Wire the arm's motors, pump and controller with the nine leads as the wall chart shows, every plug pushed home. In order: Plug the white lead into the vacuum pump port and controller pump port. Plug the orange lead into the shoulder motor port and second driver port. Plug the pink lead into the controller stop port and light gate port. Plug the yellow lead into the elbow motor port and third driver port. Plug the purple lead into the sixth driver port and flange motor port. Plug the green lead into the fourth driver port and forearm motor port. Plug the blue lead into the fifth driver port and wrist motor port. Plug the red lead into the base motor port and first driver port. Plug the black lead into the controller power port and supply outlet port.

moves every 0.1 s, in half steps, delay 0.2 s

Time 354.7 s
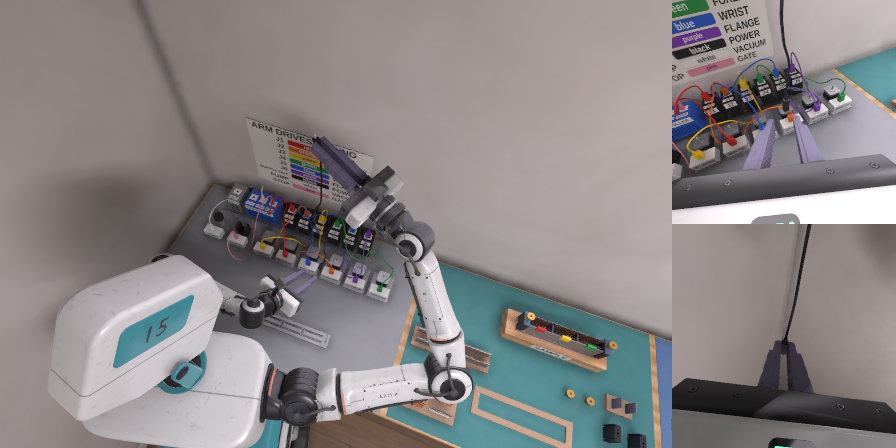C559 R493638377432479570428499430011e560702278 L489776367547558567582500443032e390747353

L516498526501500499500
L510498515
L506498506
L501500501
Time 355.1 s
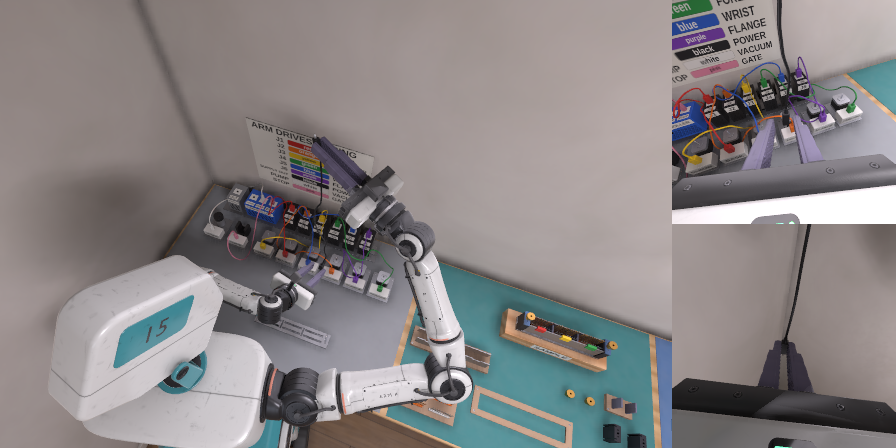C559 R493638377432479570428500430011e560702278 L492776372545557568583500444032e392745353

hold
L500500500500500500468
L500500500
hold
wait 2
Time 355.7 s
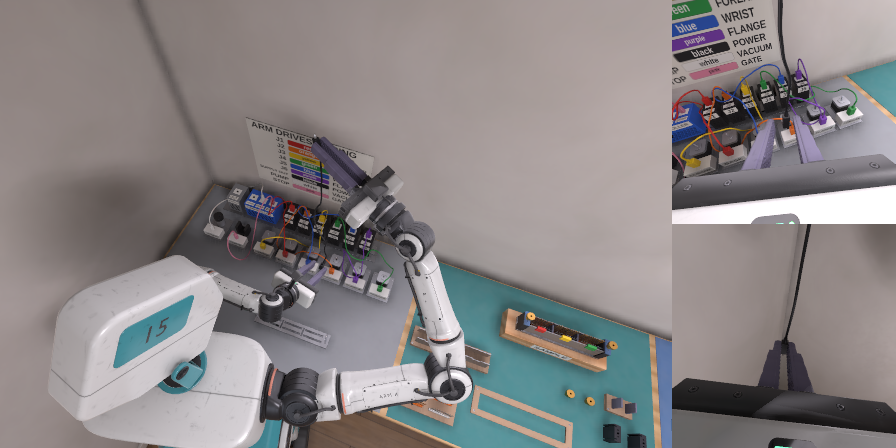C559 R493638377432479570428500430011e560702278 L493776372546557568583500444032e392745353

hold
hold
hold
hold
